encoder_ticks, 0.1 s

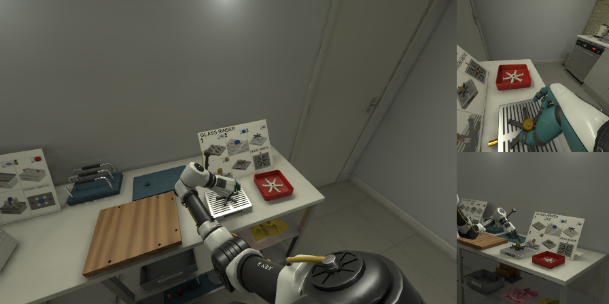R joints 31 -1 68 -49 -109 138, 496 -368 114, 31 -39 -87, -76 -64 1, 47, tips 14 4 124, 15 90 125, 6 43 73, -10 40 63, -21 39 58. Torso joints 447. Base. Head -36 36. Camera 65 -54 705, 66 -47 -59, -58 -81 0
2404,2034,2823,1495,811,3620,47,14,4,124,15,90,125,6,43,73,-10,40,63,-21,39,58,447,0,0,2048,1643,2457

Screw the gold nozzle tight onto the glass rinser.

2289,2072,3035,1487,880,3389,47,14,4,124,15,90,125,6,44,73,-10,40,65,-21,39,59,447,0,0,2048,1644,2456
